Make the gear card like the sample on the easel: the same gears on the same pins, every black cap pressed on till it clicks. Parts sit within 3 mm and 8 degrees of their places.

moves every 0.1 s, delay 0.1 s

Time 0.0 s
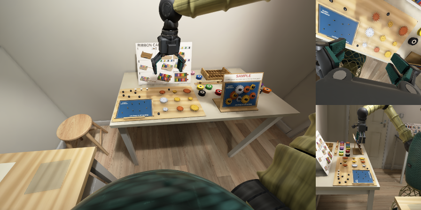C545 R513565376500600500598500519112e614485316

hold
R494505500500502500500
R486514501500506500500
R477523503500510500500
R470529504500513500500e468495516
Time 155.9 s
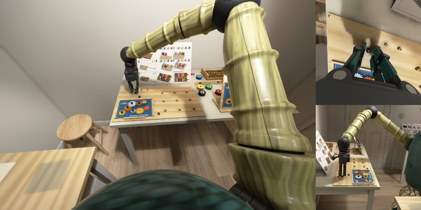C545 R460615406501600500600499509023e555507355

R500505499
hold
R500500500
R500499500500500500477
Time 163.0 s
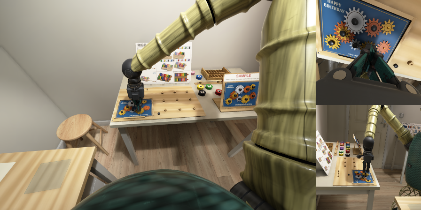C545 R473612364501600500600499510012e569488340

R495497536500496500500e501515514
R493499543500495500500e498520518
R493501546500494500500e495520518
R493501545500494500500e494519516
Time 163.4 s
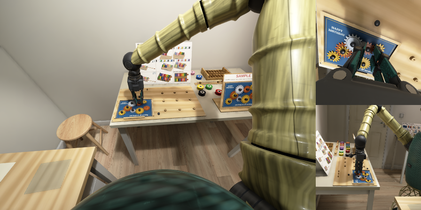C545 R471612379501600499599499516023e569493344

R494500540501495500500e493517514
R494500534501496500500e493514511
R496501524501497500500e494510508
R497502515501498500500
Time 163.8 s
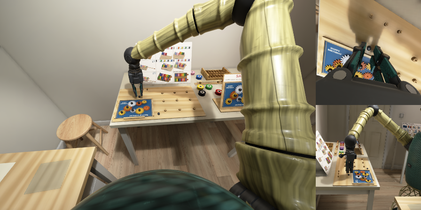C545 R469612396501600499597499523023e566502352

R499501508
hold
hold
hold
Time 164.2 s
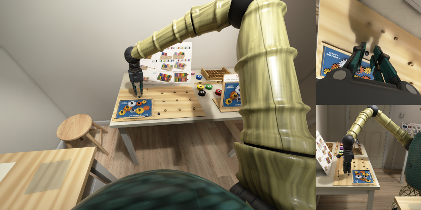C545 R468612399501600500597499524023e565503352

R499507500
R499515502
R500515502
R500510500
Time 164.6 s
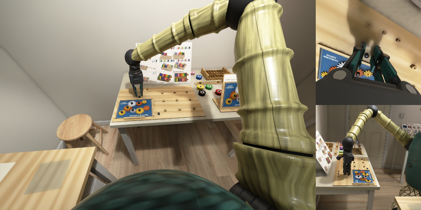C545 R468616399501600500597499524023e564504353

R500504499
hold
hold
R500500500500500500484
hold
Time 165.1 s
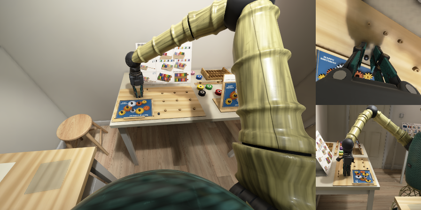C545 R468618399501600500597499524023e563505354

hold
hold
hold
hold
R500490500e504498498
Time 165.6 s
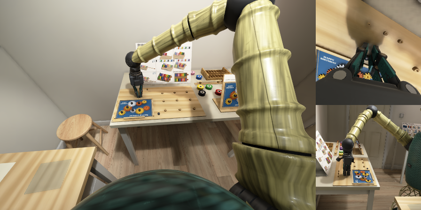C545 R468618399501600500597499524013e563505354

R501480498e507494495
R506480490
R511487482
R515494477
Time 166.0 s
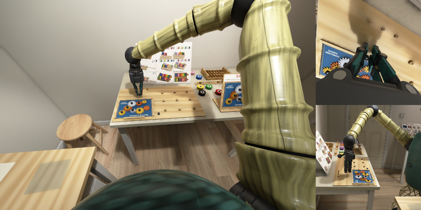C545 R470611396501600500597499524013e566502352

R517498475e519491491
R514502479
R511504484
R506504490
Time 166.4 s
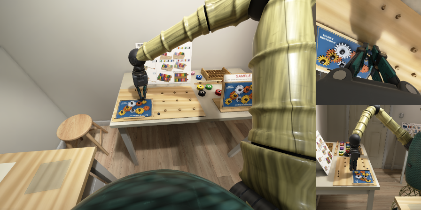C545 R477611387501600500597499524013e574498347

R503502494
R502501497
hold
R500500500
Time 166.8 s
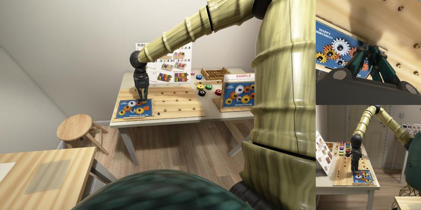C545 R478612384501600500597499524013e575497346

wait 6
R500502499
R500504498
R499505498
R499505499
